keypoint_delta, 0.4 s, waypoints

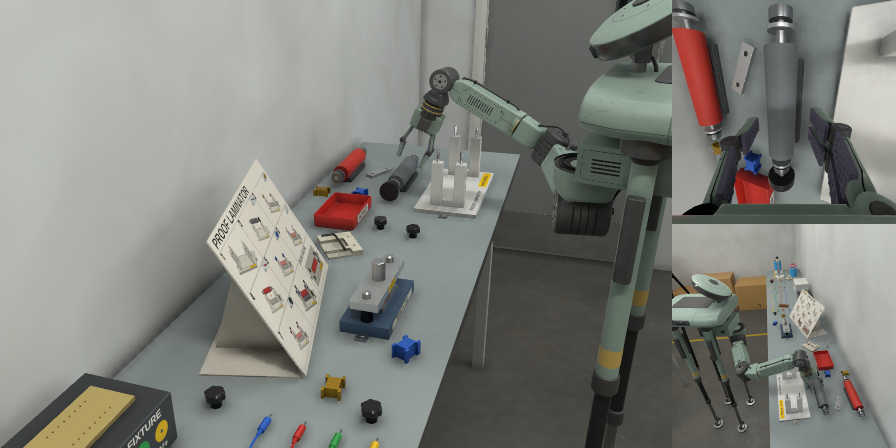R 209 643 1923, -34 93 12, 88 36 -32, 64. Base. Camera 735, -1 41 91, 100 3 0

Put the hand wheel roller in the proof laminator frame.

R477548505500500502500500502 B500500500
